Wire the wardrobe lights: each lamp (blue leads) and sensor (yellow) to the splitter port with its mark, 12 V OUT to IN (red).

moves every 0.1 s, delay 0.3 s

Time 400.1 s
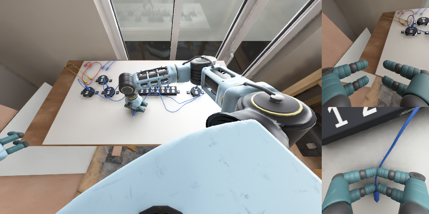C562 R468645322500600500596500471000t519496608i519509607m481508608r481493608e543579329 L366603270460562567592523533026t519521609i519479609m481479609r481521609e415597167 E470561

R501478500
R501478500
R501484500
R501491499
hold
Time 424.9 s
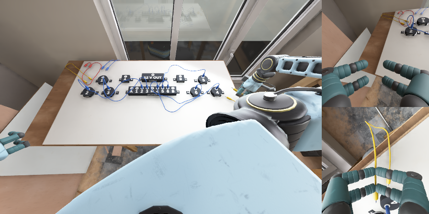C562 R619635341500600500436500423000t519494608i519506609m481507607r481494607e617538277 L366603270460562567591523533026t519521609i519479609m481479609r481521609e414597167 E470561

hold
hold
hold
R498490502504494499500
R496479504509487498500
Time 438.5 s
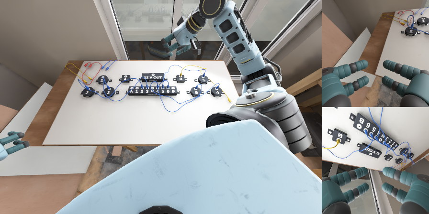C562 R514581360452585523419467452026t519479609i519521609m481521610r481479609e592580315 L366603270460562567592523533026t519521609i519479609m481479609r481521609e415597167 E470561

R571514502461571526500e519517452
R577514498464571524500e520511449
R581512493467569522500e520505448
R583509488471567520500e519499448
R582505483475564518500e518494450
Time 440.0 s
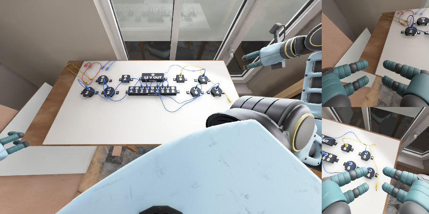C562 R601584348486581556596499526026t519479609i519521609m481521610r481479609e610587257 L366603270460562567591523533026t519521609i519479609m481479609r481521609e414597168 E470561

hold
hold
hold
hold
R499500500
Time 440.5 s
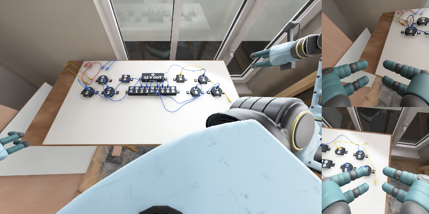C562 R605583346491582557599500516026t519479609i519521609m481521610r481479609e610585255 L366602270460562567591523533026t519521609i519479609m481479609r481521609e414597168 E470561

R498500501
hold
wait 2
R500523499t500505500i500495500m500495500r500505500
R501547499e480526485
R500564499t500501500i500499500m500499500r500501500e473532479
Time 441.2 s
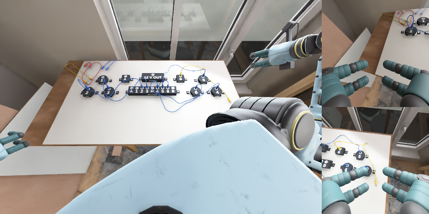C562 R604583346491582557599500516026t519479609i519521609m481521610r481479609e611585255 L366603270460562567591523533026t519521609i519479609m481479609r481521609e414597168 E470561

R499567499t500504498i500494497m500494497r500506497
R499567499t500501500i500499500m500499500r500501500
R500567499t500504498i500495497m500494497r500505497
R500567499t500500501i500500501m500501501r500499501
R500564499r500499501
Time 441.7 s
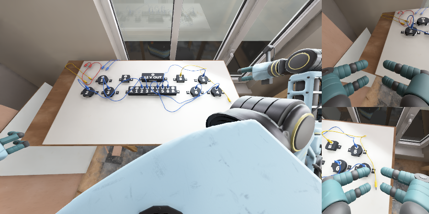C562 R604605346490582557599500516016t519484608i519516608m481516609r481484608e603594249 L366602270460562567591523533026t519521609i519479609m481479609r481521609e414597168 E470561

R500544498
R500522498i500501501
R500505499
hold
hold
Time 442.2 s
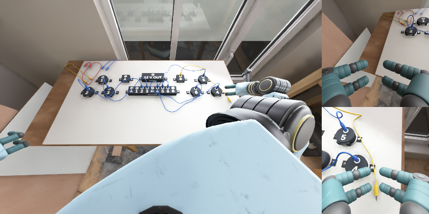C562 R604631346490582557599500516014t519485609i519515609m481515609r481485609e593601242 L366602270460562567591523533026t519521609i519479609m481479609r481521609e414597168 E470561

hold
hold
R501500500
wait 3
R500505501500499500500t500504500i500496500m500496500r500504500
R500511502500497500500t500504498i500495497m500494497r500505497
R500516502t500503500i500497500m500496500r500504500
R500518501t500504497i500494496m500493496r500506496
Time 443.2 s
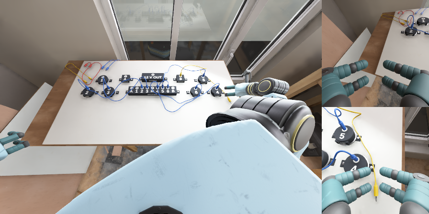C562 R604632346490582557599500516013t519485609i519515609m481515609r481485609e593602242 L366602270460562567591523533026t519521609i519479609m481479609r481521609e414597168 E470561

R500518500t500500501i500501501m500501501r500499501
R500516499t500500501i500501502m500501502r500499502
R500513499m500502502e499500499
R500509500m500501501
R500506500
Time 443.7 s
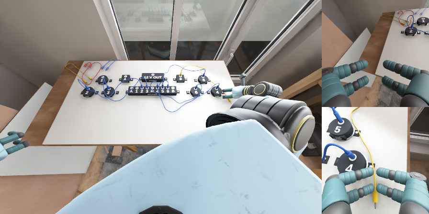C562 R604639347489582556598500519004t519489608i519510607m481510607r481490607e592603242 L366602270460562567591523533026t519521609i519479609m481479609r481521609e414597168 E470561

R501503499499500499500
R502502494493500498500
R503503488486500497500
R504505482479500497500
R505505478474500496500
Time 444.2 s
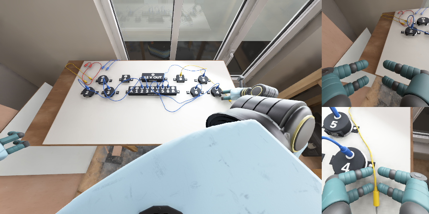C562 R605642346490583554598500519007t519489609i519512609m481511609r481489609e592602243 L366603270460562567591523533026t519521609i519479609m481479609r481521609e415597168 E470561

R505506476472500495500
R505505475471500494500
R504505478474500495500m500501501
R504504481478500496500
R503505488486500498500
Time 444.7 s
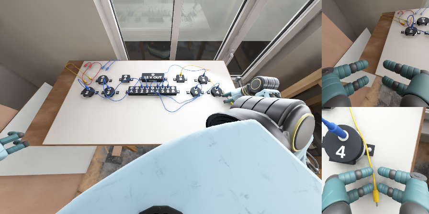C562 R606644336496598520598500519007t519489609i519512609m481511608r481489608e601597249 L366603270460562567591523533026t519521609i519479609m481479609r481521609e414597168 E470561

R501506495t500505500i500495500m500496501r500505501
R500506499m500495500r500500501
Rt500505500i500495500m500498500r500499500
Rt500499500i500495500m500501500
Ri500495500
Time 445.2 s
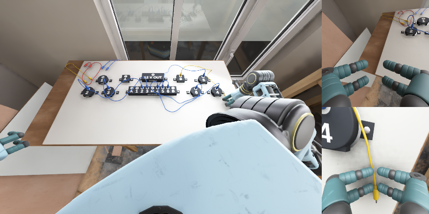C562 R608646331500600500598500519002t519491609i519510609m481510609r481490609e605594255 L366603270460562567592523533026t519521609i519479609m481479609r481521609e415597168 E470561

hold
Ri500496501
R500502500t500499501i500496501
R500501500t500501500i500498499m500498499r500502499
R500499500t500507495i500491492m500490493r500510493
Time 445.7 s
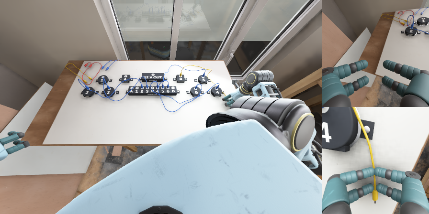C562 R608646331500600500598500519000t519492608i519504608m481509608r481489608e605594255 L366603270460562567591523533026t519521609i519479609m481479609r481521609e415597168 E470561

R500498500t500511491i500485485m500483486r500517486
R500494500t500512490i500484484m500484486r500516486
R500491500t500509493i500487488m500490492r500511492
R500486500t500506496i500491493m500494496r500506496
R500481500e505494501
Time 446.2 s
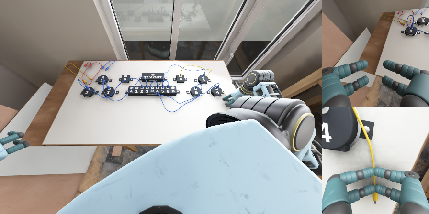C562 R607645331500600500598500519000t519492608i519503608m481506606r481493606e605594255 L366602270460562567591523533026t519521609i519479609m481479609r481521609e414597167 E470561

R500477500r500506496
R500477500t500506496
R499484499t500507496i500490492m500493495r500507495
Rt500508494i500488490m500491493r500509493
Rt500506496i500491493m500494496r500506496
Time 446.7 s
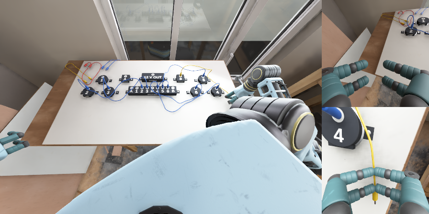C562 R607638331500600500598500519000t519492608i519503608m481506607r481492607e606592255 L366602270460562567591523533026t519521609i519479609m481479609r481521609e414597168 E470561

hold
hold
R497487501504499502500
R494474502509498504500
R489457503516497507500
R485449506521496509500t500508495i500489491m500492494r500509494
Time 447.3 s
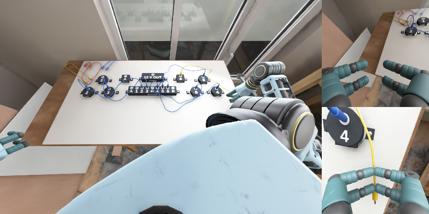C562 R607635331500600500598500519000t519492608i519503609m481506607r481492607e607591255 L366602270460562567591523533026t519521609i519479609m481479609r481521609e414597168 E470561

R479454515524496510500t500509494i500487489m500490492r500510492
R473466526525496511500t500510492i500485487m500488490r500512490e485516499
R469480537526496511500t500511491i500483484m500486488r500514488e484518504
R466487544527496511500t500512489i500482482m500485486r500515486
R463491546527496510500t500513489i500482481m500484485r500516485
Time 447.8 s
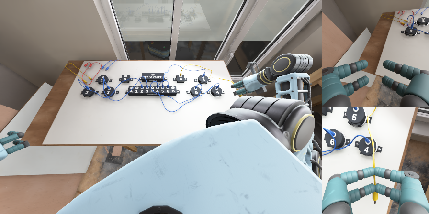C562 R601616335488595528597505525000t519492608i519503609m481506607r481493607e603595251 L366602270460562567591523533026t519521609i519479609m481479609r481521609e414597168 E470561

R459491546527496510500
R454492543527496509500
R450492539527497509500
R445493534526498508500
R442493530524498508500
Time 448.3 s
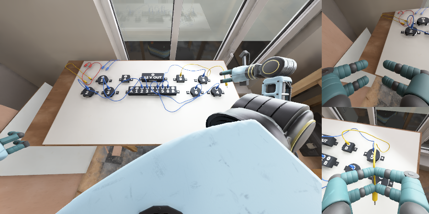C562 R584611355471575560594509534000t519493608i519503609m481505607r481493607e595604254 L366602270460562567591523533026t519521609i519479609m481479609r481521609e414597168 E470561

R439494525522498507500
R437494521521498507500
R436494517521499506500
R435494515520499506500
R434495511519499506500
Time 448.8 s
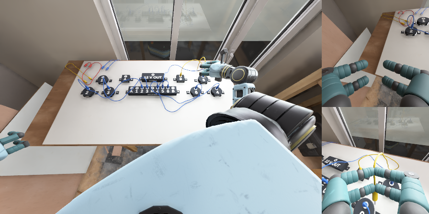C562 R559608370462546580592506540000t519493608i519503609m481505607r481493607e581614256 L366603270460562567591523533026t519521609i519479609m481479609r481521609e414597167 E470561

R434497506519499506500
R438505496518499505500
R446515485515499504500
R466528471510499503500
R486535461
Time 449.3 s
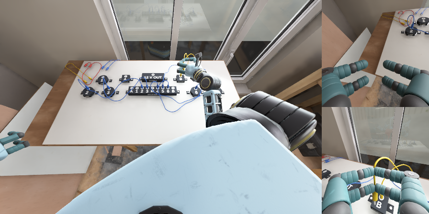C562 R530605375458517589591502542000t519493608i519503609m481505607r481493607e562620255 L366603270460562567591523533026t519521609i519479609m481479609r481521609e415597167 E470561

R500530460
R504520467
R503510480
R501504491
Rt500512490i500483483m500486486r500515486
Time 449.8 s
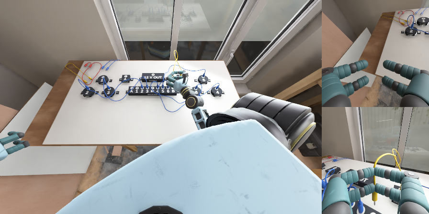C562 R519617361458506590591500542000t519493608i519503609m481505607r481492607e566614239 L366603270460562567591523533026t519521609i519479609m481479609r481521609e414597168 E470561

Rt500509493i500486488m500489491r500512491
Rt500507495i500490492m500493494r500508494
Rt500506496m500493495r500507495
hold
Ri500490492
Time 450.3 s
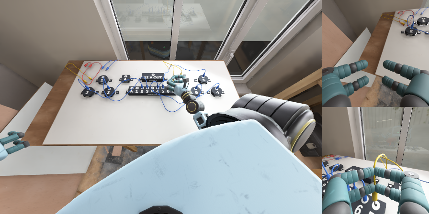C562 R520618359457505590590500543000t519493608i519503609m481505607r481492608e569612237 L366603270460562567591523533026t519521609i519479609m481479609r481521609e415597168 E470561

hold
hold
hold
R501500500
R502504501
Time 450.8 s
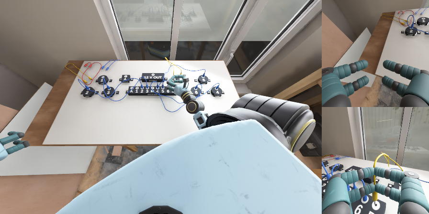C562 R520618359457506590590500543000t519493609i519503609m481505608r481492608e569612237 L366603270460562567591523533026t519521609i519479609m481479609r481521609e415597168 E470561

R503507503
R502508504
R501507503
R499506502
R499505502
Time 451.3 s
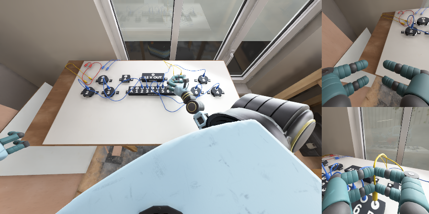C562 R520620359457505590590500543000t519493609i519503609m481505608r481492608e571612239 L366603270460562567592523533026t519521609i519479609m481479609r481521609e415597168 E470561

R500505502
R501505501
R501503498
R502501496
R503501495t500508494i500488490m500491492r500510492
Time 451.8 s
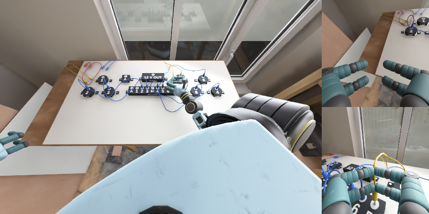C562 R519623360457505590590500543000t519493609i519503609m481505608r481492608e572613240 L366603270460562567592523533026t519521609i519479609m481479609r481521609e415597168 E470561

R503501494t500509493i500486488m500489490r500512490
R503501494t500510492i500485486m500487488r500513489
R503501494t500512491i500483484m500486486r500515487
R502501496t500513489i500482482m500484484r500516485
Ri500481481m500483483r500517484
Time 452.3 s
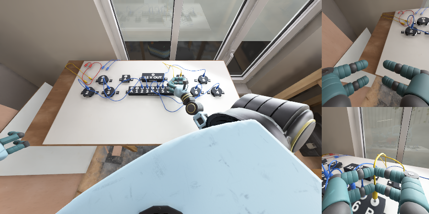C562 R520623359457505590590500543000t519493609i519503609m481505608r481492608e573612239 L366603270460562567592523533026t519521609i519479609m481479609r481521609e415597168 E470561

hold
hold
hold
hold
hold
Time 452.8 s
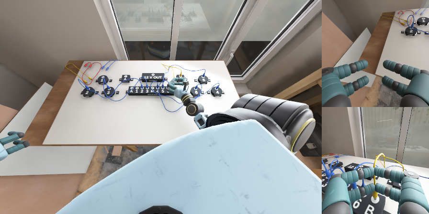C562 R520623358457505590590500543000t519493609i519503609m481505608r481493608e574611238 L366603270460562567591523533026t519521609i519479609m481479609r481521609e415597168 E470561

R500501499
R499501500
R499504500
R500508499
R501511499
R501512499m500483482
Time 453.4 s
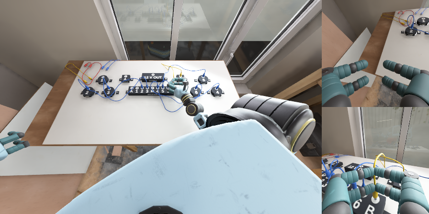C562 R520623358457505590590500543000t519493609i519503609m481505608r481493608e574611239 L366603270460562567591523533026t519521609i519479609m481479609r481521609e415597168 E470561

R501513500
hold
R501511501
hold
hold
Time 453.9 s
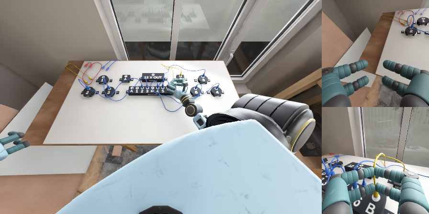C562 R520625359457504590590500543000t519493609i519503609m481506609r481493608e575612241 L366603271460562567591523533026t519521609i519479609m481479609r481521609e415597169 E470561

hold
R500503501
R500501501
R500500501
hold
hold
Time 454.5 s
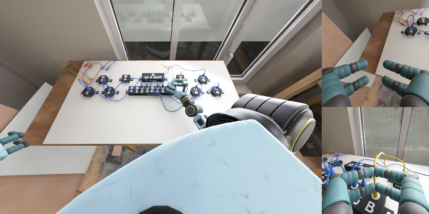C562 R520625358457505590590500543000t519493609i519503609m481506609r481493608e575611240 L366603270460562567591523533026t519521609i519479609m481479609r481521609e415597168 E470561

hold
Rr500517483
R500499501r500517484
R500498501t500509492i500487487m500488487r500512489
Rt500500498i500501496m500499496r500502497
Rt500493500i500511500m500508500r500493501
Rt500492501i500512501m500509501r500492502
Rm500510502r500490502
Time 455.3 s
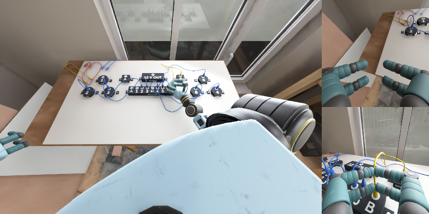C562 R520625358457506590590500543000t519493608i519503609m481506609r481493608e575611239 L366602270460562567591523533026t519521609i519479609m481479609r481521609e414597168 E470561

Rm500505501r500495501
Ri500502500r500499500
R502500499t500497500i500503500m500503500r500498500
R503500496
R505499492t500495500i500505500m500505500r500495500
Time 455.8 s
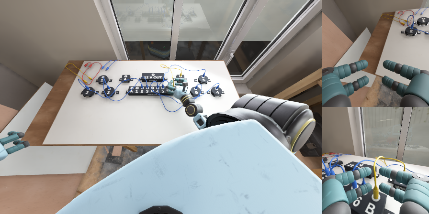C562 R520625358457505590590500543014t519485609i519515609m481516609r481484609e575611239 L366603270460562567591523533026t519521609i519479609m481479609r481521609e415597168 E470561

R507497485t500496500
R510495479
R512494475
R512492476
R508494484
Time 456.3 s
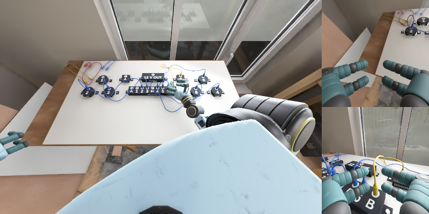C562 R521624355457506590590500543023t519480609i519519609m481520609r481480609e577610237 L366603270460562567591523533026t519521609i519479609m481479609r481521609e415597168 E470561

hold
hold
hold
hold
hold
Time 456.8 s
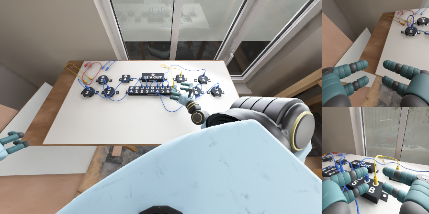C562 R525622347457506590590500543025t519479609i519521609m481521609r481479609e583602231 L366603270460562567591523533026t519521609i519479609m481479609r481521609e415597168 E470561

R500495510500500499500
R499490521500500498500
R499483535499499496500
R499477543498499495500e457532525
R500468545497498493500e455532533
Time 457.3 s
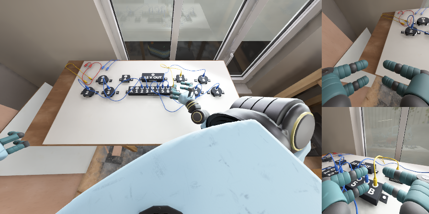C562 R525621349457506590590499543025t519479609i519521609m481521609r481479609e582603232 L366603270460562567591523533026t519521609i519479609m481479609r481521609e414597168 E470561

R503462541496498491500e463528541
R510460539495497488500e480521551
R516461538494496486500
R520458535493494482500
R520457529493492480500
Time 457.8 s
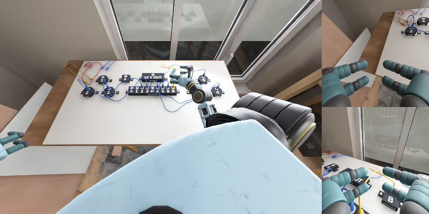C562 R524609367455513588588492546025t519479609i519521609m481521609r481479609e567616243 L366603270460562567591523533026t519521609i519479609m481479609r481521609e415597168 E470561

R516464513494493483500
R510475499496495488500
R504487492
R501494494499499497500
hold
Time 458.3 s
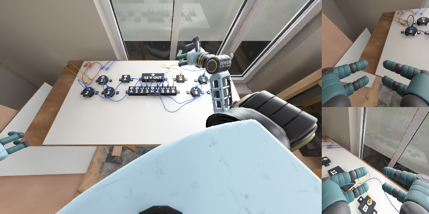C562 R531592379452533581579475557025t519479609i519521609m481521609r481479609e573618272 L366603270460562567591523533026t519521609i519479609m481479609r481521609e415597167 E470561

hold
hold
B500501499
B499505493
B498512480
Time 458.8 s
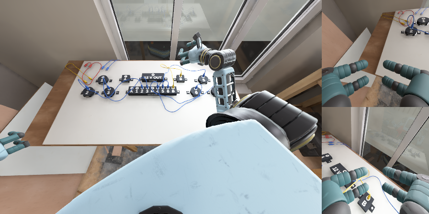C562 R532590377453537580577472558025t519479609i519521609m481521609r481479609e576616275 L366603270460562567591523533026t519521609i519479609m481479609r481521609e415597167 E470561

B498521465
B497530452
B496537442
B496542434
B497545428
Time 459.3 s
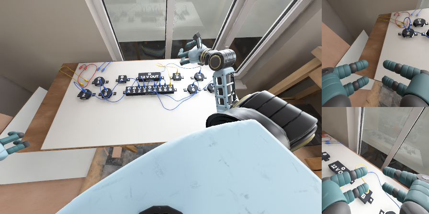C562 R531591377452536580577473558025t519479609i519521609m481521609r481479609e575616277 L366602270460562567591524533026t519521609i519479609m481479609r481521609e416597166 E470561

B497547426
B496546427
B496543431
B497538438
B497532448
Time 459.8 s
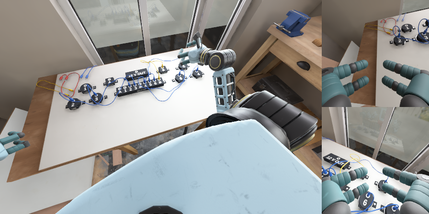C562 R532590377452536580577472558025t519479609i519521609m481521609r481479609e576616279 L366603270460562567591523533026t519521609i519479609m481479609r481521609e418597167 E470561

B497525460
B498517474
B499508488
B499505491
B498510481
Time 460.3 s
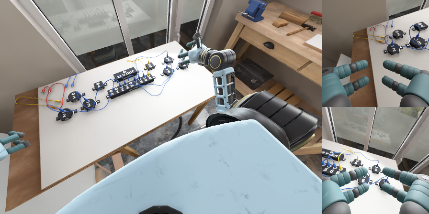C562 R532590378453536580577472558025t519479609i519521609m481521609r481479609e577616277 L366603270460562567592523533026t519521609i519479609m481479609r481521609e416597167 E470561

B496520466
B495528453
B494535442
B493540433
B493543428
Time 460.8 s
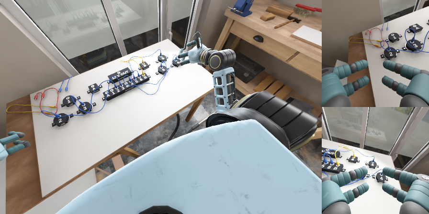C562 R531591377452537580577473558025t519479609i519521609m481521609r481479609e575616274 L366602270460562567591524533026t519521609i519479609m481479609r481521609e414597167 E470561

B493544426
B493543428
B494540433
B495534441
B495528452
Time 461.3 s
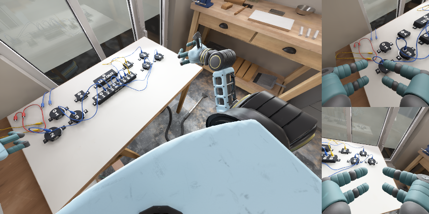C562 R532590377452536580577472558025t519479609i519521609m481521609r481479609e576616279 L366603270460562567591523533026t519521609i519479609m481479609r481521609e418597167 E470561

B496520466
B498511481
B499505491
B497507488
R501500500 B495516475
